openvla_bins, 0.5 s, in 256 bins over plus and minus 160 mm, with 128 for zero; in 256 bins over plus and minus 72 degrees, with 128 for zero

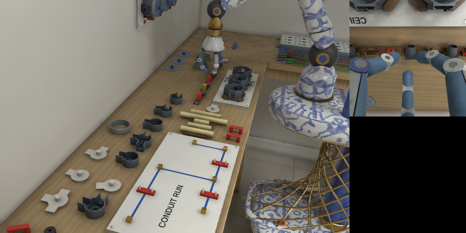R 154 -195 1532, -3 87 49, -74 31 -60, 29, tips 0 -22 147, 20 12 147, -20 12 147. Base. Camera 655, 5 -87 -49

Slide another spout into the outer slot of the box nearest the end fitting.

118 140 133 128 128 128 52 128 128 128 128 128 128 128 128 128 128 128 128
